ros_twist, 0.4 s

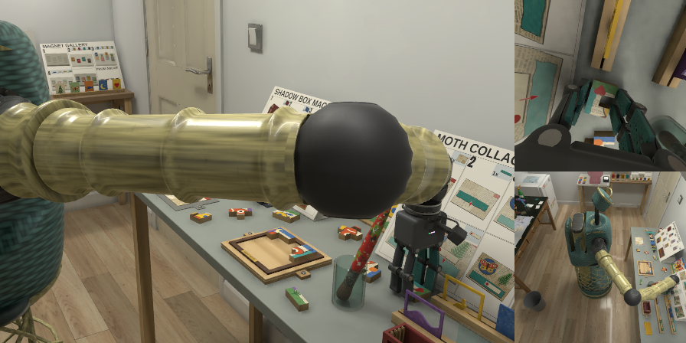R 705 -483 824, 0 0 -100, -99 12 0, 47. Camera -67 -1032 1355, 56 76 -33, 81 -59 1

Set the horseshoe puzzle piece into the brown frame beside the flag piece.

twist: {linear: {x: 0.000, y: 0.000, z: 0.001}, angular: {x: 0.00, y: 0.00, z: 0.00}}
gripper: {position: 0.034}
